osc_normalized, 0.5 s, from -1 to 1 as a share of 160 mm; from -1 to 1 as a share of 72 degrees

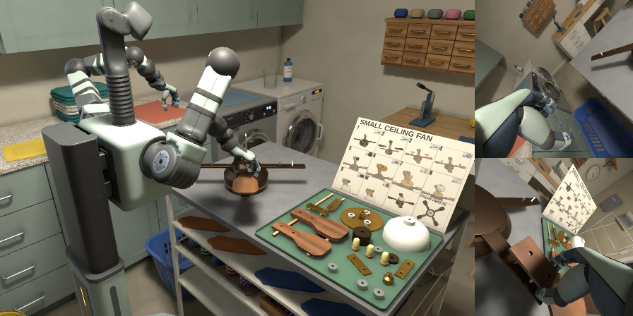R 393 -147 144, -5 -4 -100, 70 -71 -1, 38, tips 12 13 104, 20 64 105, 5 64 105, -8 36 47. L 426 331 282, 0 0 -100, -99 -17 0, 48, tips 13 -9 104, 17 -70 106, 4 -70 105, -10 -71 103. Base. Camera -383 -919 712, 63 66 -42, 72 -69 -1

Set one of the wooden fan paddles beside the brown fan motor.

[-0.009, -0.013, -0.097, 0.000, 0.002, -0.007, 0.41, 0.000, 0.000, 0.000, 0.000, 0.000, 0.000, 0.000, 0.000, 0.000, 0.000, 0.000, 0.000, 0.000, 0.000, 0.000, 0.000, 0.000, 0.000, -0.20, 0.000, 0.000, 0.000, 0.000, 0.000, 0.000, 0.000, 0.000, 0.000, 0.000, 0.000, 0.000, 0.000, 0.000, 0.000]
